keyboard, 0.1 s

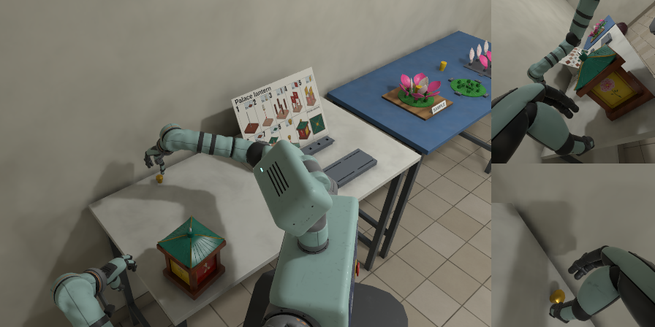R -302 1061 1188, 0 100 -1, -80 1 61, 50, tips 13 8 104, 18 70 106, 4 71 105. L -292 991 678, 14 94 31, -38 34 -86, 40, tips 13 -13 104, 18 -65 105, 4 -65 105. Base. Camera 1167, 1 66 75, 100 -2 0

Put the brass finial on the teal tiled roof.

R> a1 f12 w12 e2 L> x1
